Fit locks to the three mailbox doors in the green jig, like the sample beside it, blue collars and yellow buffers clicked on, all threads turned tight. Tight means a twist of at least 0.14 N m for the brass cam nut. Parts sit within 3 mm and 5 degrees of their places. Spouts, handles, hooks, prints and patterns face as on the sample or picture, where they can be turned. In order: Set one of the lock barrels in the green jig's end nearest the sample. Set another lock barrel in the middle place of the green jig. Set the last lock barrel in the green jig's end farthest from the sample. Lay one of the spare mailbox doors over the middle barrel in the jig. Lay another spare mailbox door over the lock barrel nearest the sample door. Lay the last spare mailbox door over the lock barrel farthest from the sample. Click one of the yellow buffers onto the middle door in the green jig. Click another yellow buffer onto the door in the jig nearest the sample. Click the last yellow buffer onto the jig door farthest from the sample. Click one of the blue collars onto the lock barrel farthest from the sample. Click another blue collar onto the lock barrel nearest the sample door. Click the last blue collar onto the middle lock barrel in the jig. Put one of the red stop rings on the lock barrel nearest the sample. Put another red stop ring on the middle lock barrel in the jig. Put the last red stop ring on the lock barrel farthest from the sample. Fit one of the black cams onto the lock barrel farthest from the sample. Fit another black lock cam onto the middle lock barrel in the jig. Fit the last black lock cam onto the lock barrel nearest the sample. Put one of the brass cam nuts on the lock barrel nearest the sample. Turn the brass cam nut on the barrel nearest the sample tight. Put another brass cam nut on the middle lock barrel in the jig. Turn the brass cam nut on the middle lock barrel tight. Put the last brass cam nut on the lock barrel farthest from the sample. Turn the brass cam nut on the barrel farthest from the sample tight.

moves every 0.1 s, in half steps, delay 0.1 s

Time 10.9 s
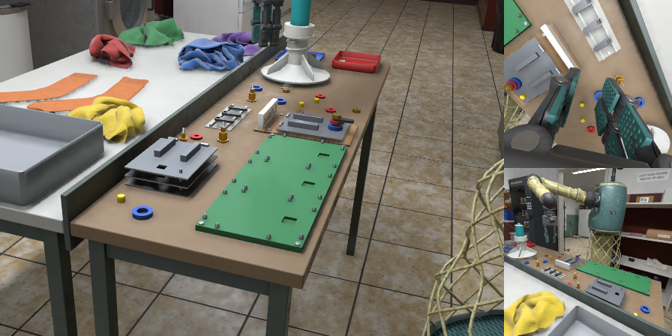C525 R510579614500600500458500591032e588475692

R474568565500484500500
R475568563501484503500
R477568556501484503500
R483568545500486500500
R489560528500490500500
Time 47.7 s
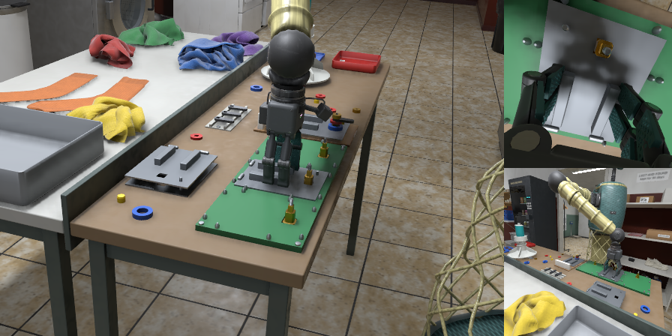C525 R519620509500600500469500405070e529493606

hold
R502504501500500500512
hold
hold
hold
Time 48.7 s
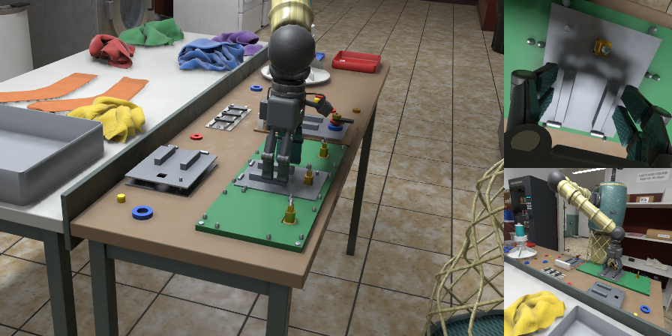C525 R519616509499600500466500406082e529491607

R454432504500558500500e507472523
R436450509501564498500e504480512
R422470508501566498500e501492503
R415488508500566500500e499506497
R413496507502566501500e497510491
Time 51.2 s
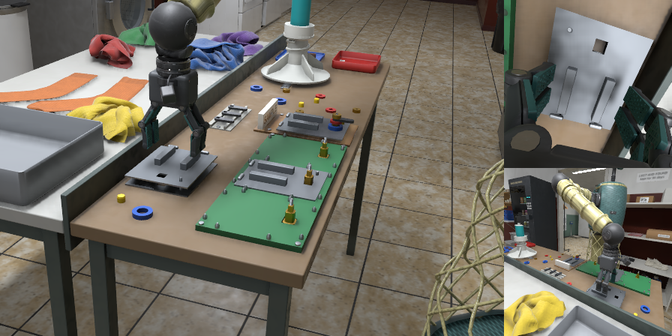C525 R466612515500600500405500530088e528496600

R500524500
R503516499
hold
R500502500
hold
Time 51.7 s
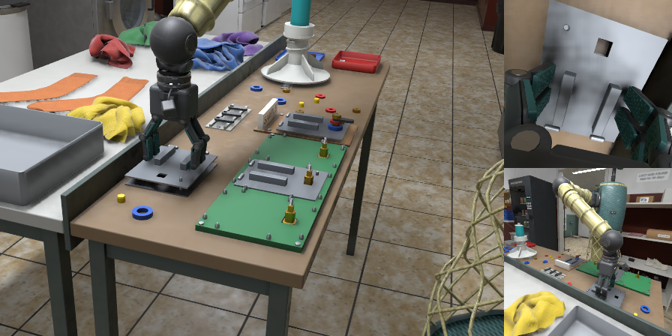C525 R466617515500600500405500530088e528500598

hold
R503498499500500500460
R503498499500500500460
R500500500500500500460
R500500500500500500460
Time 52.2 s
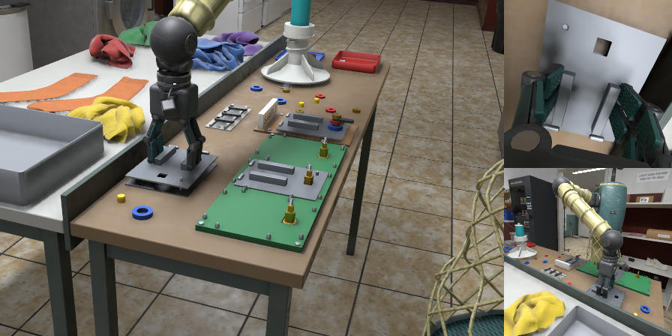C525 R466617515500600500405500530069e528500598

R500498500500500500490
R500488500500500500490
R502474501500498500490
R510452503500490500500e502474520
R524438510500478500500e505462535
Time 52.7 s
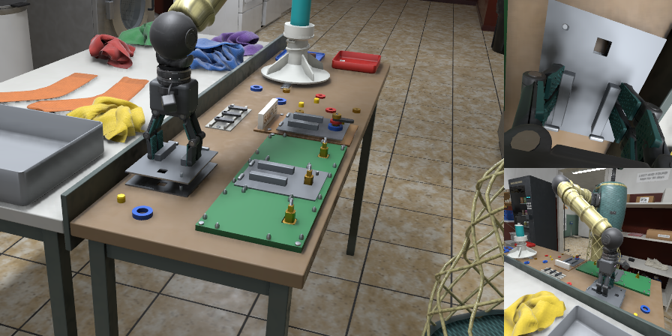C525 R466614515500600500404500529069e528498599

R549442523500460500500e509460556
R574458531501444498500e514466568
R584478538501440498500
R590492540501438498500
R592496541501438498500e520484568
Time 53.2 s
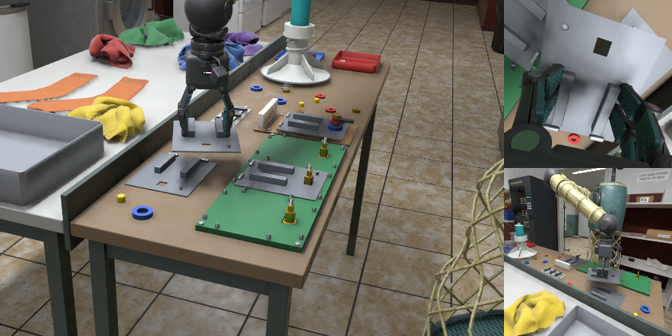C525 R483603523499600500401499484069e531488614

R591498543501438498500e521492566
R591500544501438498500e522490562
R591498543501438498500e522486556
R592498541501438498500e522490554
R590498540501440498500e523492552
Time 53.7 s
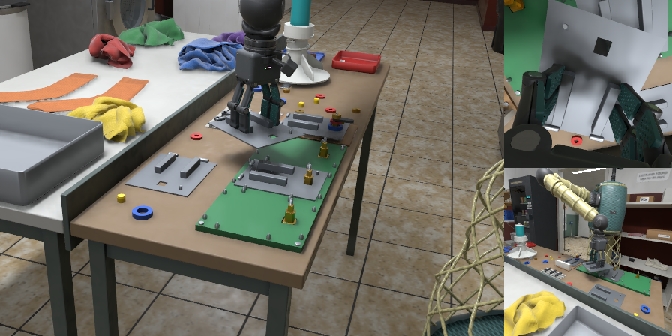C525 R508603534499600500427499431069e537484631

R584502538501444498500e521494545
R574502533501450498500e519496540
R561508526501462498500
R546512519501474498500
R528512511501486498500
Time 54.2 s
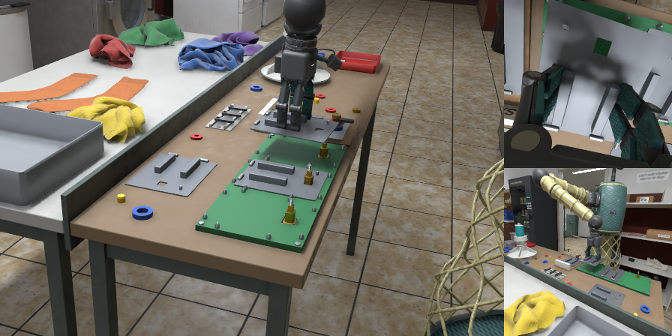C525 R528605543500600500465500406069e542483643

R513512506
R506508502
hold
hold
hold
R501510498
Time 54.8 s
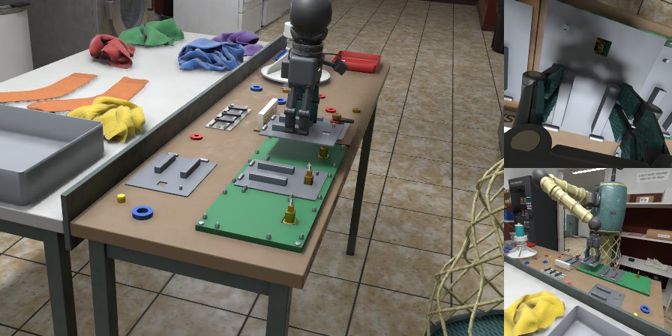C525 R531607545500600500469500405069e542484644

R501524498500498500500
R501532498e495522496
R501530498
R502526501
R501520498
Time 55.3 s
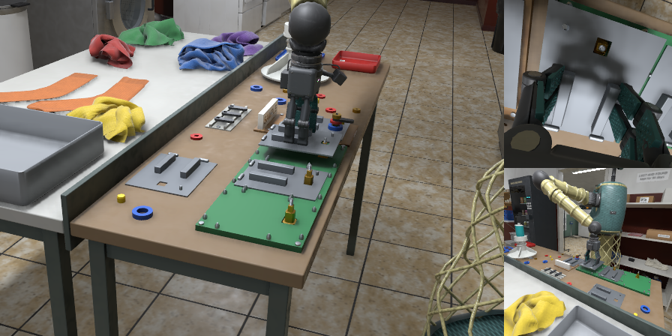C525 R531614545501600500470501405069e541488642

R500518500
R502516501
R502516501
R500512500
R500506500
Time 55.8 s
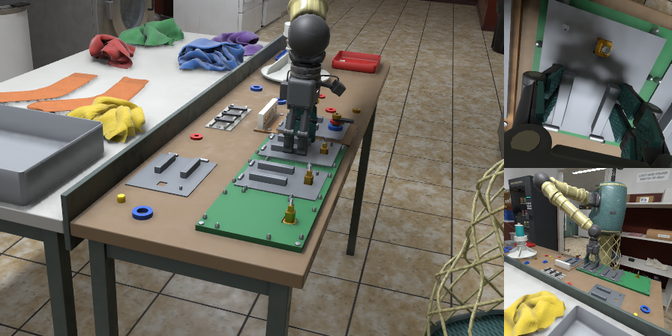C525 R531619545500600500470500405069e540490640

hold
hold
R500504500500500500512
hold
hold
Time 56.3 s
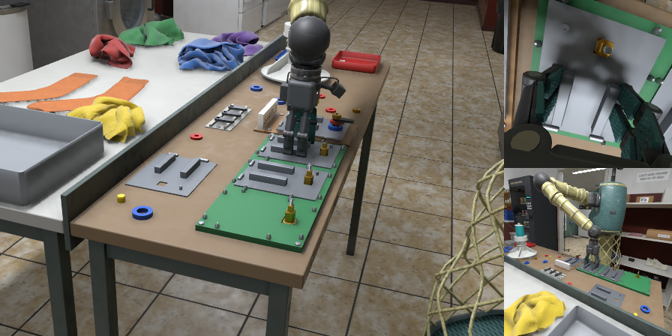C525 R531620545500600500470500405072e540490640

hold
R501492498
R501482498
R497464497500508500500e508486515
R487444494500522500500e510478516
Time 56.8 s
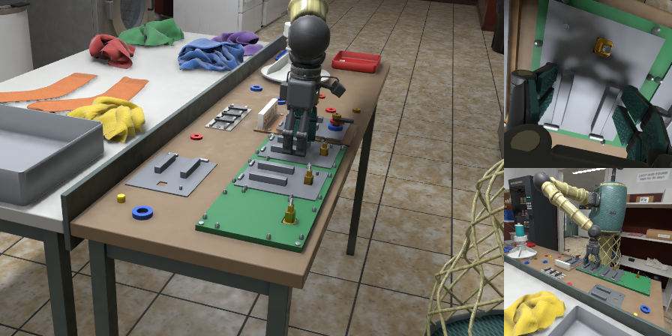C525 R531619545500600500470500405082e540489640

R467440485500536500500e504476501
R440448470500550500500e496482488
R422466462501558498500e487492470
R413484457500562500500e478500451
R411496456502562501500e476508446
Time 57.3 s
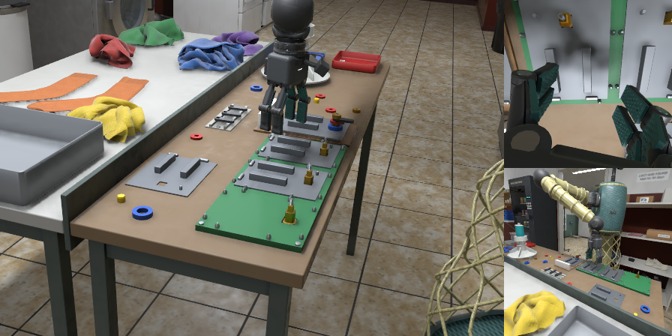C525 R519605539500600500437500423082e540485639

R409500456502560501500e475512441
R411500458499560502500e478512444
R409500457499560502500e480512445
R411502458499560502500e479514436
R410500454501560503500e481514435
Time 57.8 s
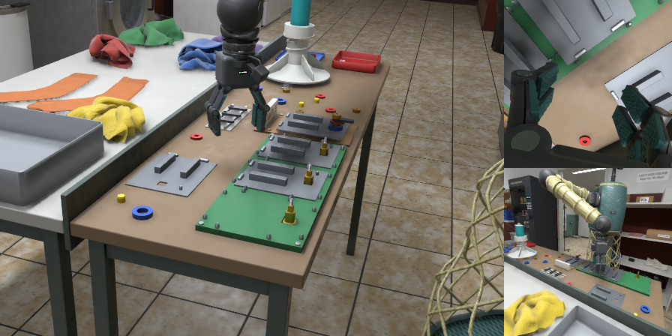C525 R494605528501600500404501471082e533488623

R415502457501556503500e483516436
R422504462501552503500e486516439
R432506469499544502500e488518446
R449510475499532502500e492518455
R466514482501518503500e495518469
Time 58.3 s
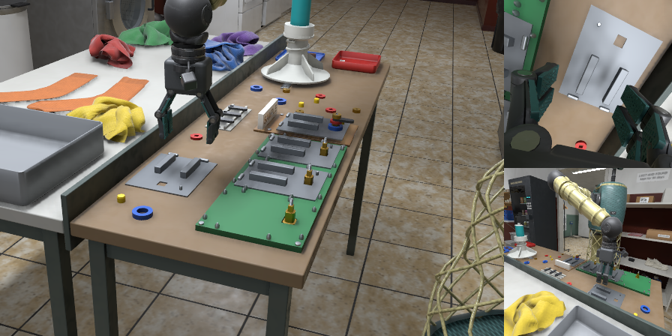C525 R471605517501600500402501522082e529493606

R482514490
R493510496499502502500
hold
R500500500
hold
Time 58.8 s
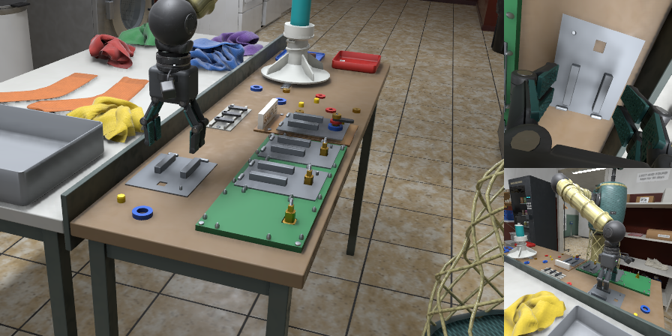C525 R466608514501600500405501531082e528496601

R499500502
R499504502500500500506
R499512502
R502526501
R500540500
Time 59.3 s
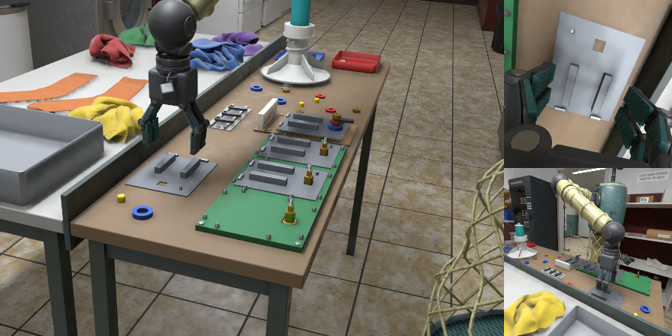C525 R466610515500600500405500531088e528497601

R499546502
R499542502e500530494
R503532499
R503520499
R500510500
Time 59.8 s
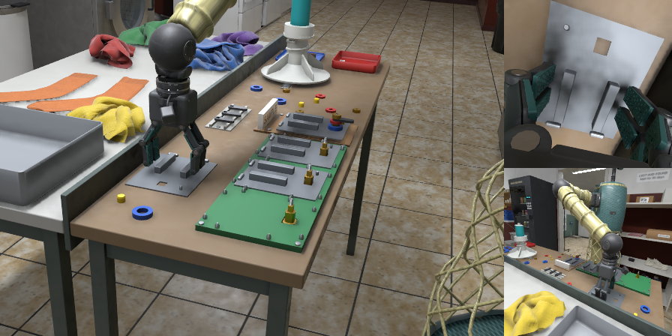C525 R466621515501600500405501531088e528503598

hold
R501500498
hold
hold
R500498500499500502460
R500498500499500502460
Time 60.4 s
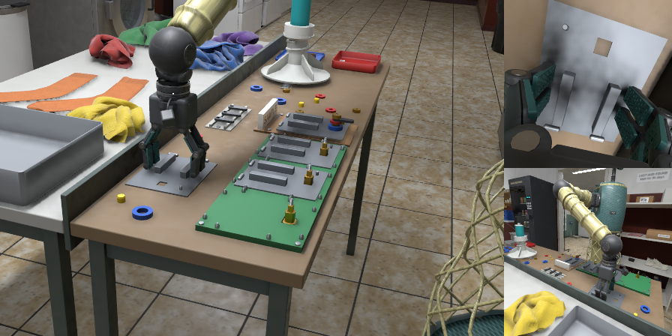C525 R466622515500600500405500531087e528504598

R500498500500500500460
R503500499500500500490
R501494498500500500490
R500482500500500500490
R500458500
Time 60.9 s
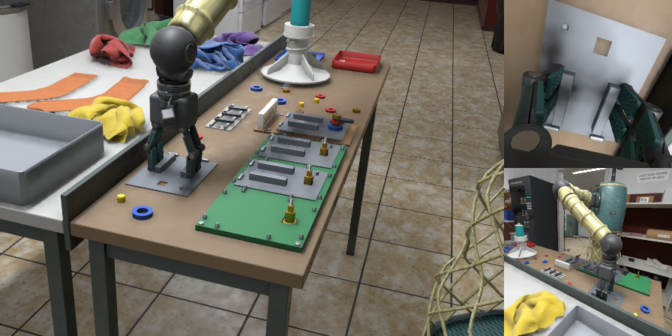C525 R466621515500600500405500531069e528504598

R503434499e501464517
R513424487501484498500e502460513
R528432471501460498500e502464507
R545452454500444500500e499476496
R554472444500438500500e497486482
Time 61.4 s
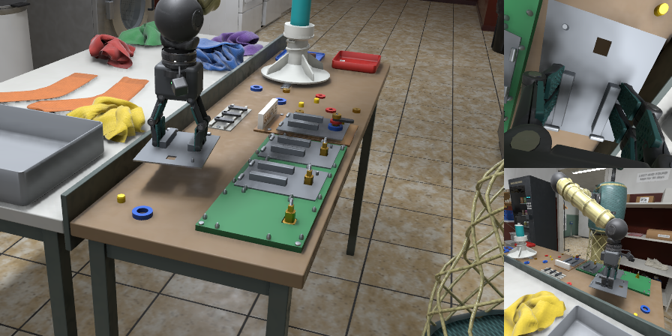C525 R470605511500600500401500511069e528495601

R560488440500438500500e497494476
R560494440500438500500
R560496440500438500500
R562498438501436498500e497500463
R560498438501438498500e499504466
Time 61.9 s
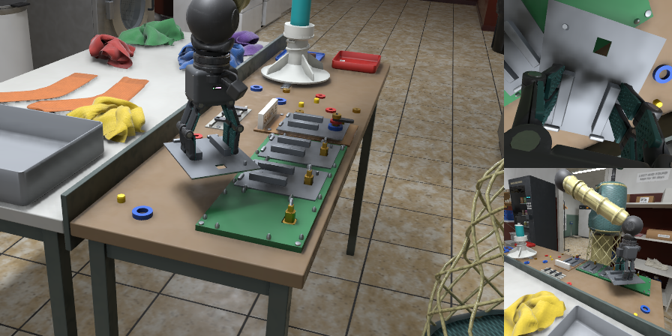C525 R486603494500600500412500452069e528492594

R560500440498438499500e499504466
R560500440498438499500e499502460
R557500441500440500500e499506458
R554504446500448500500e500510462
R543510459500460500500
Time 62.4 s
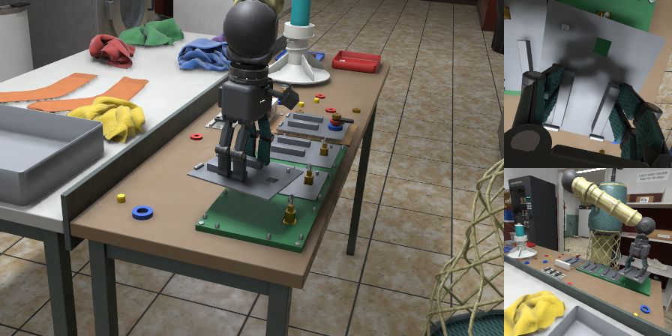C525 R502603478500600500454500411069e527493583

R528512471498474499500
R516512484498488499500
R507508492
R503502497
hold
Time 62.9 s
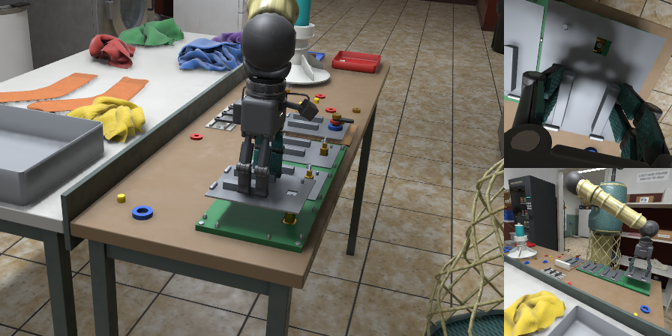C525 R508606472500600500469500405069e527495577

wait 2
R499498502
hold
R499498502
R501498503
hold
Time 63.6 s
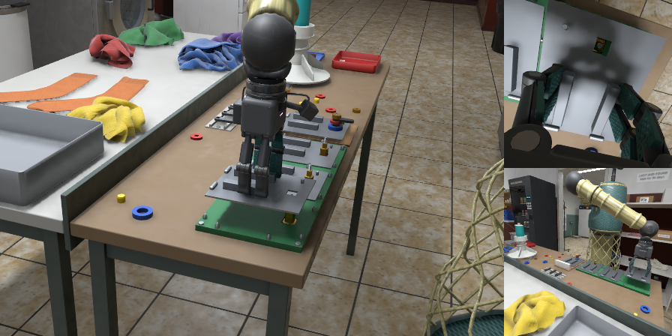C525 R508606472500600500469500405069e527495578

R500498500
hold
R500500500
R502512501
R502524501500498500500e499518496
R500532500e498522493
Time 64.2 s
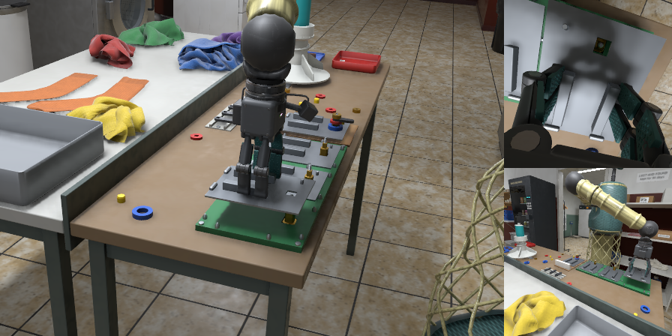C525 R508607473500600500469500405069e527495577

R500532500
R502528501
R501518498e501514498
R501518498e501518498
R500518500
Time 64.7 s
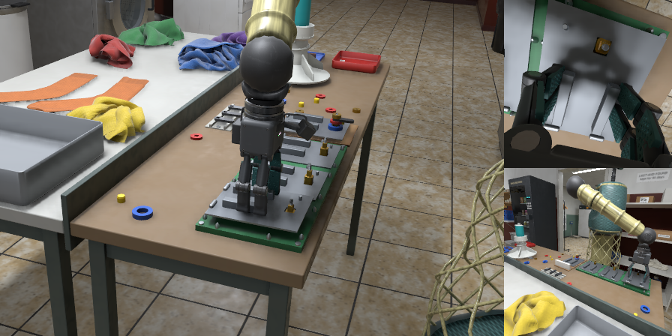C525 R508616473500600500470500405069e527501576

R502516501
R502512501
hold
R500502500
hold
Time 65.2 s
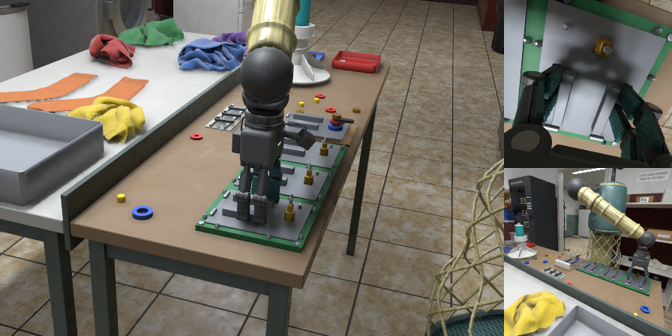C525 R508619473500600500470500405069e527503575

hold
R500504500500500500512
hold
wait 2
R500492500
R500482500
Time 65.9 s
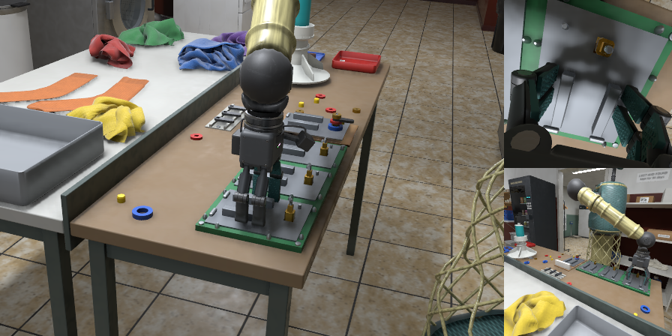C525 R507620473500600500470500405082e527503575

R493466502
R478448503500502500500e498476512
R454446506500504500500e499480516
R427460512500506500500e498492508
R411480515501506498500e500502500
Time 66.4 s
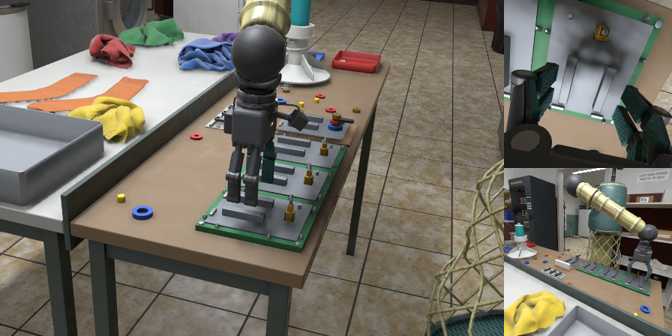C525 R502610473499600500468499405082e527498578

R405494515500506500500
R403498514500506500500
R403498514502506501500e503528484
R402500516501506503500e502534480
R402502516499506502500e503530472
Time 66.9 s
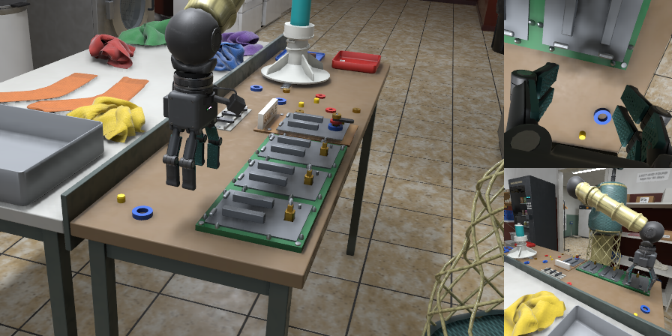C525 R476607478501600500463500407082e527502575

R405502515499506502500e507526466
R413504514e507530458
R427508512501504503500e509530454
R441510508e511530459
R460514506
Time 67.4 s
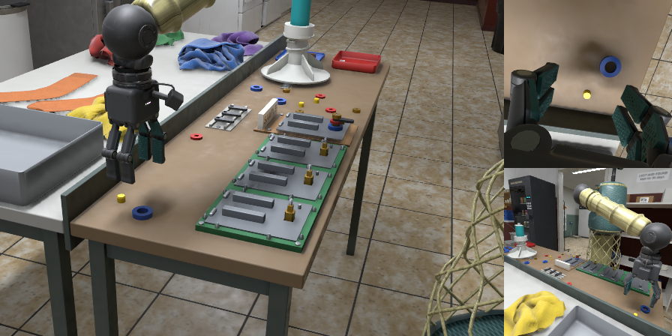C525 R452608482501600500458500409082e529510564

R478514503
R492510499
R498504499499502502500
R501500498
hold
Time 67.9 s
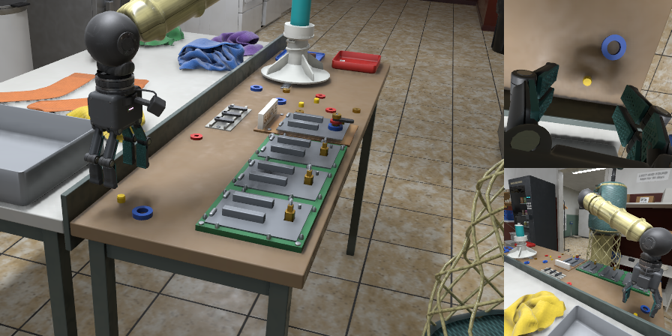C525 R446611483501600500457500409082e531515559

hold
hold
R500498500500500500460
R499500502500500500460
R499500502500500500460
R500500500500500500461
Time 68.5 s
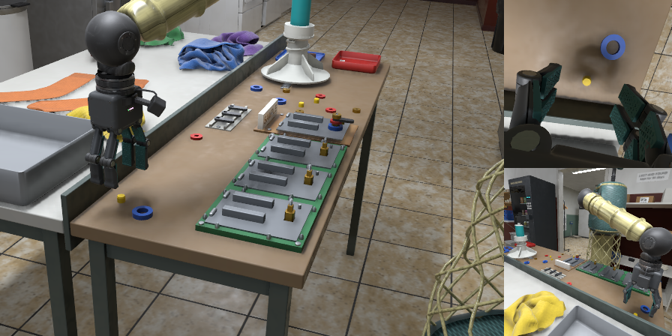C525 R446611483500600500457500410066e531515559

hold
hold
R500500500
R499512502
R501526503
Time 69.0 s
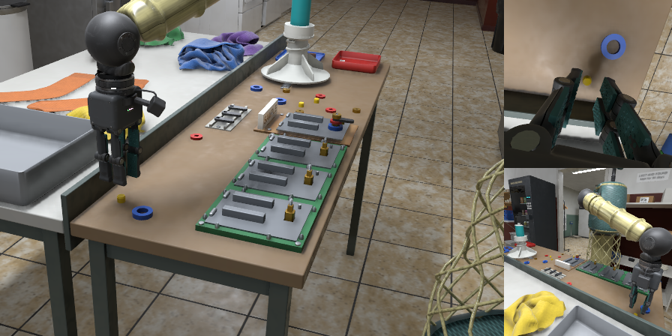C525 R446611483500600500457500410027e531515559

R502540501
R500548500
R502540501
R501522498
R500510500
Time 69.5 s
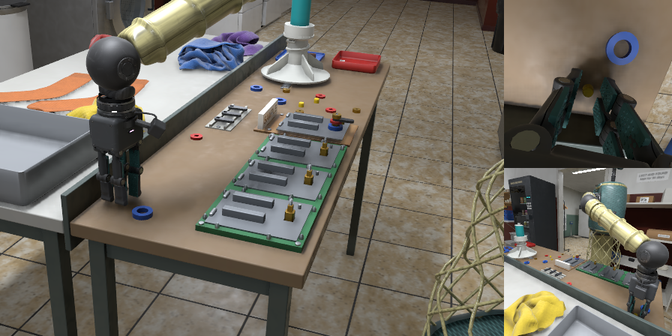C525 R446621484501600500457500410027e532522555

hold
hold
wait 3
R501498498
hold
R503498499
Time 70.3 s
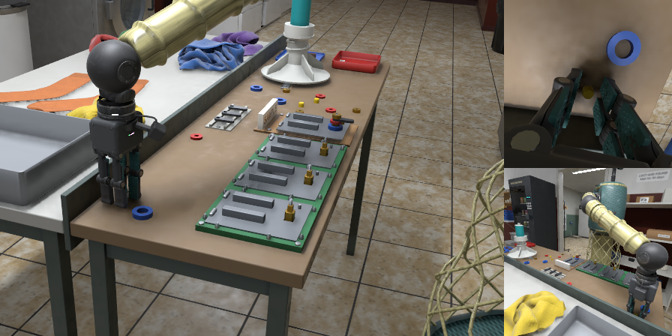C525 R446622484500600500457500410027e533523555

hold
hold
R500500500500500500472
hold
hold
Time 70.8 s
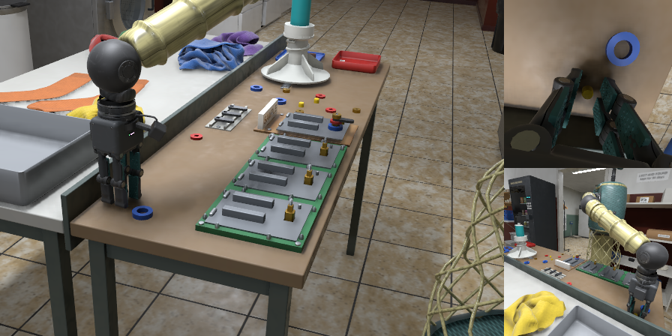C525 R446622483500600500457500410025e533522555

hold
R500498500
R500486500
R502470501
R510444503500508500500e486460537
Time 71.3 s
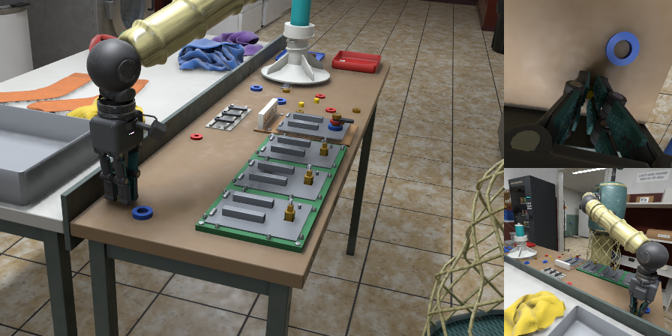C525 R446621483500600500457500410009e532521555

R521424507500518500500e480438554
R546424515500526500500e479424577
R573438522501532498500e483428591
R594462529501536498500e488436593
R602484536501536498500e494446589
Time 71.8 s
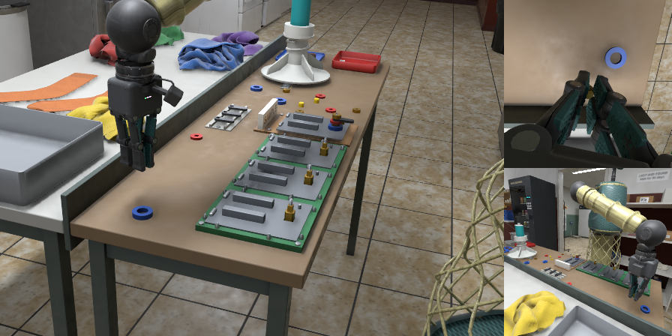C525 R455604486499600500441499419009e528505573

R604498536499536497500
R604498536499536496500e502462570
R606500535501536496500e505468563
R605500534501536498500e506474559
R605500534501536498500e507476555
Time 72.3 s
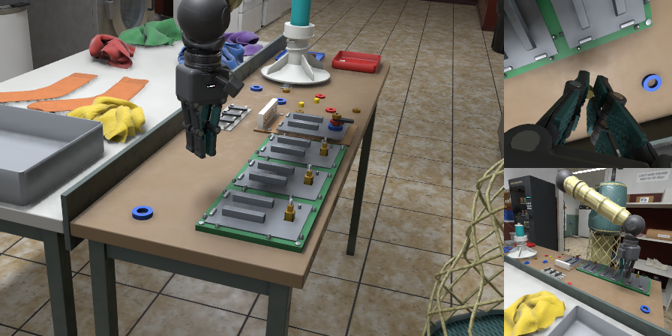C525 R483602496499600500418499443009e527492594

R604500536501536498500e508472547
R605500534501536498500e508476540
R606500535501534496500e508480539
R605500534501534498500e508484539
R605504534501536498500e508490534
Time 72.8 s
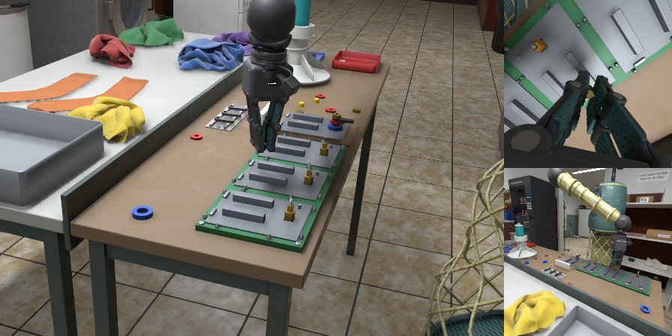C525 R512602505499600500404499474009e530485607

R597514532501534498500e506496527
R586526526501530498500e503508518
R561540520501522498500
R538546512501514498500
R520538504
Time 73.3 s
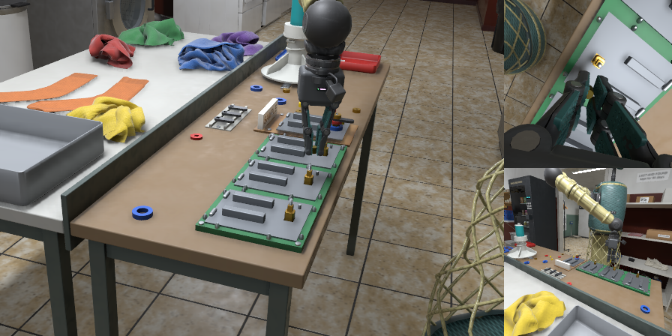C525 R535607513499600500400499502009e531485613

R508524501
hold
R500502500
hold
R501500498
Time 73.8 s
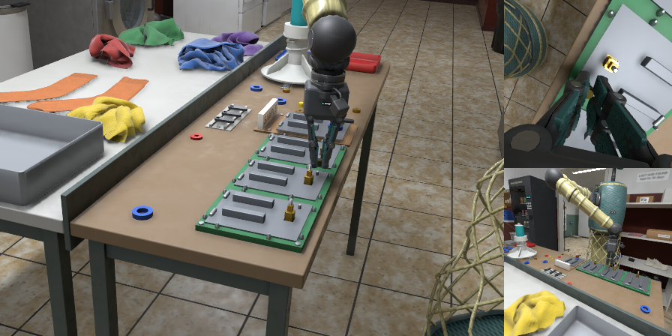C525 R538613514500600500400500505009e530488612

R501500498
R501508498e499510502
R500518500e499516497
R499522502e499518497
R497518501
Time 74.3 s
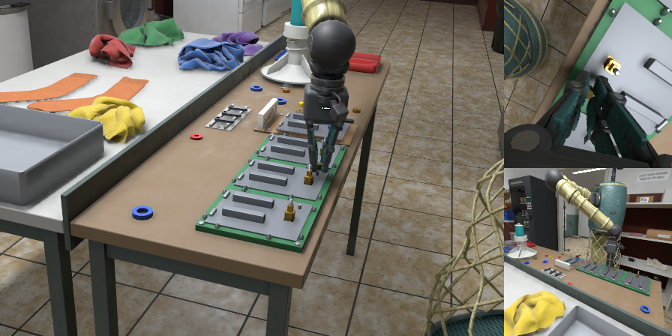C525 R538616514500600500400500505009e530490612

R500514500
R503512499
hold
R500504500
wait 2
R500512500
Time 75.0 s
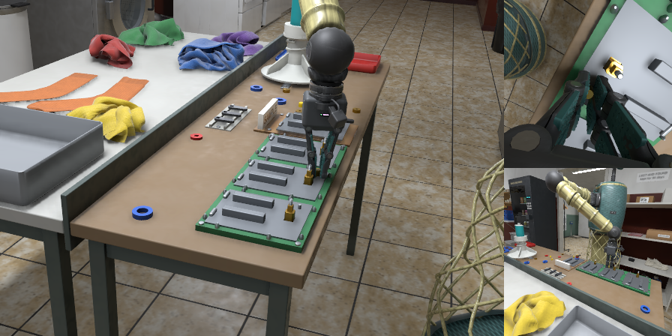C525 R538619514500600500400500505009e530492611

R500518500
R500522500
R500526500
R501524498
hold
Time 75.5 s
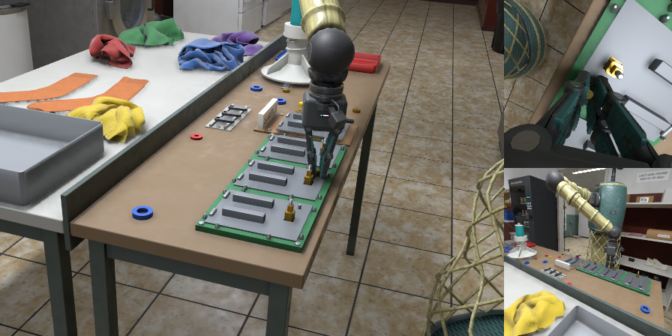C525 R538619514500600500400500505009e530492610

R501512498
R501502498
R501494498e501502503
R501490498
R501490498
R500494500
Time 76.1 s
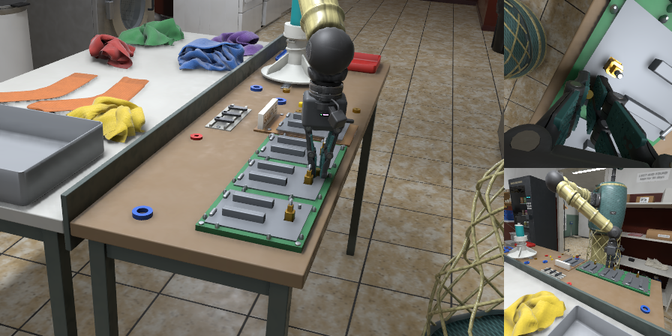C525 R538618514500600500400500505009e530492611

hold
hold
R500504500
R500508500
R501506498
